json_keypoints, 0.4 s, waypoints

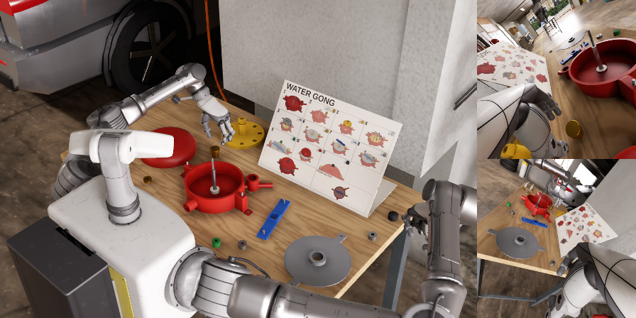R 613 -401 175, 0 1 -100, 39 92 0, 24, tips 15 23 122, 17 78 124, 7 47 80, -11 44 72. L 713 394 70, 0 0 -100, -18 98 0, 47, tips 13 -19 134, 25 -82 135, 6 -82 135, -11 -43 71. Base. Camera -431 -789 1273, 57 54 -62, 67 -74 -3
{"right": {"points": [613.3, -401.3, 295.0, 604.7, -420.9, 174.9, 621.7, -380.6, 175.1], "thumb": [15.1, 22.5, 121.8], "index": [17.2, 78.2, 123.6], "middle": [6.9, 46.8, 80.2], "ring": [-10.7, 43.9, 71.5]}, "left": {"points": [712.7, 394.3, 190.5, 707.0, 427.2, 70.5, 718.8, 361.5, 70.5], "thumb": [13.4, -19.2, 133.9], "index": [25.5, -82.1, 135.3], "middle": [6.4, -82.2, 135.1], "ring": [-10.7, -43.4, 71.5]}, "base": [0.0, 0.0, 0.000]}

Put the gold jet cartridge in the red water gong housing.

{"right": {"points": [613.3, -400.7, 294.9, 604.7, -420.3, 174.9, 621.8, -379.9, 175.0], "thumb": [14.4, 22.5, 121.7], "index": [17.2, 78.4, 123.6], "middle": [6.9, 46.8, 80.3], "ring": [-10.7, 43.9, 71.6]}, "left": {"points": [702.3, 391.8, 181.5, 696.6, 424.4, 61.5, 708.3, 358.9, 61.5], "thumb": [13.3, -19.1, 133.8], "index": [25.5, -82.2, 135.4], "ring": [-10.7, -43.5, 71.7]}, "base": [0.1, -0.1, 0.000]}
